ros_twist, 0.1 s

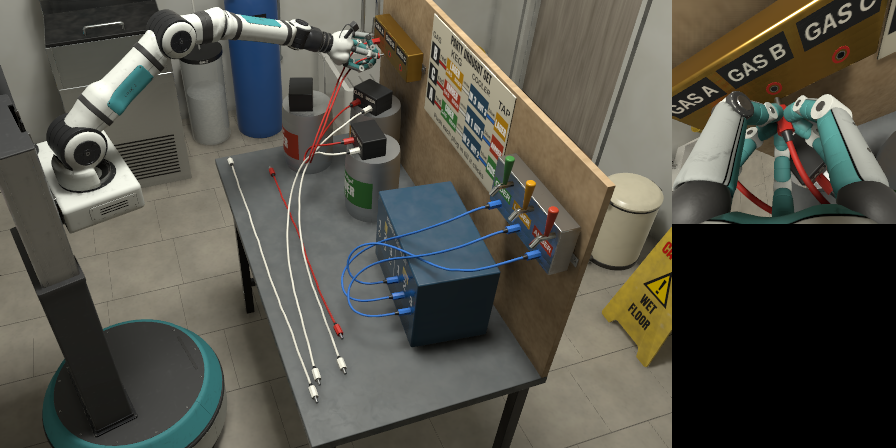R 961 10 406, 87 -28 -40, -43 -6 -90, 14, tips 0 -15 143, 12 -4 142, 10 10 142, -11 11 142, -13 -4 141. Base. Camera -143 -1522 1452, 39 62 -68, 85 -53 0

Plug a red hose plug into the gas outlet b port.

twist: {linear: {x: 0.025, y: -0.009, z: -0.002}, angular: {x: -0.12, y: 0.17, z: 0.01}}
gripper: {position: 0.012}
thumb: {thumb_x: 0.000, thumb_y: 0.000, thumb_z: 0.000}
index: {index_x: 0.000, index_y: 0.000, index_z: 0.000}
middle: {middle_x: 0.000, middle_y: 0.000, middle_z: 0.000}
ring: {ring_x: 0.000, ring_y: 0.000, ring_z: 0.000}
little: {little_x: 0.000, little_y: 0.000, little_z: 0.000}
cmd_vel: {linear: {x: 0.000, y: 0.000}, angular: {z: 0.00}}
